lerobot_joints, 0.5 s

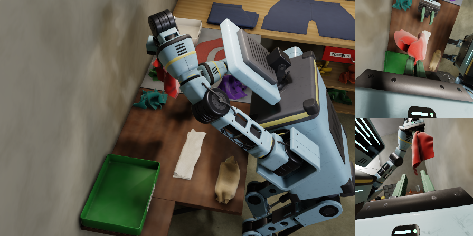R joints 85 50 -64 106 22 46 -123, 495 -94 278, 3 84 55, 100 -4 1, 36. L joints 156 7 -75 42 -65 116 -39, 536 65 471, 0 -26 -97, -100 0 0, 4. Torso joints 353. Base. Camera 260 1348 1387, 13 -74 -67, -98 -20 3
{"right_j1.pos": 84.9, "right_j2.pos": 49.5, "right_j3.pos": -63.8, "right_j4.pos": 106.2, "right_j5.pos": 22.5, "right_j6.pos": 45.7, "right_j7.pos": -122.6, "right_grip.pos": 32, "left_j1.pos": 155.7, "left_j2.pos": 7.2, "left_j3.pos": -75.3, "left_j4.pos": 42.4, "left_j5.pos": -65.2, "left_j6.pos": 116.3, "left_j7.pos": -39.3, "left_grip.pos": 4, "t1.pos": 352.8, "forward.pos": 0.0, "left.pos": 0.0, "turn_left.pos": 0.0}

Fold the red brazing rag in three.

{"right_j1.pos": 85.4, "right_j2.pos": 43.8, "right_j3.pos": -63.4, "right_j4.pos": 106.5, "right_j5.pos": 21.4, "right_j6.pos": 40.0, "right_j7.pos": -123.8, "right_grip.pos": 32, "left_j1.pos": 155.7, "left_j2.pos": 7.2, "left_j3.pos": -75.3, "left_j4.pos": 42.4, "left_j5.pos": -65.2, "left_j6.pos": 116.3, "left_j7.pos": -39.4, "left_grip.pos": 1, "t1.pos": 352.8, "forward.pos": 0.0, "left.pos": 0.0, "turn_left.pos": 0.0}
